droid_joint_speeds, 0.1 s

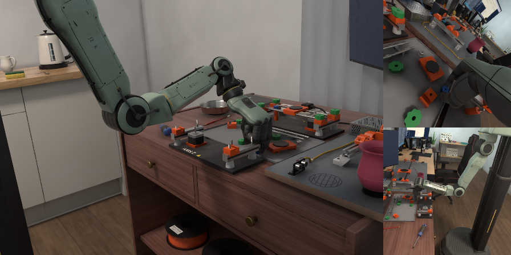R joints -8 15 92 -38 -101 77, 599 -53 25, 0 0 -100, 20 -98 0, 6, tips 19 38 147, 22 74 149, 8 53 78, -14 50 70. Torso joints 605. Base. Camera -92 -809 412, 50 81 -30, 84 -54 -6

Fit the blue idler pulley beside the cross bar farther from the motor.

[0.00, 0.02, 0.12, -0.02, -0.10, -0.09, 1.00, 0.000, 0.000, 0.000, 0.000, 0.000, 0.000, 0.000, 0.005, -0.010, 0.000, 0.000, 0.000, 0.001, 0.000, 0.000, 0.00]
